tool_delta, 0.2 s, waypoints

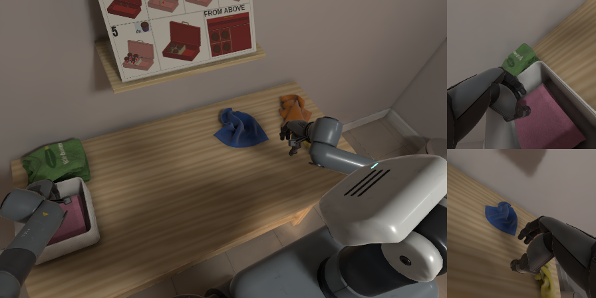R 302 795 604, -1 100 -1, -20 1 98, 49, tips 16 14 123, 27 80 125, 6 80 124, -16 80 121. L -436 894 398, 1 100 -2, 41 -3 -91, 26, tips 17 -25 124, 25 -68 125, 6 -68 125, -14 -68 121. Base. Camera 1757, 8 81 58, 100 -10 0

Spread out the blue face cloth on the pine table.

R500500500500500500501t500500500i500500500m500500500r500500500 L500505483500500500500t500500500i500500500m500499500r500500500
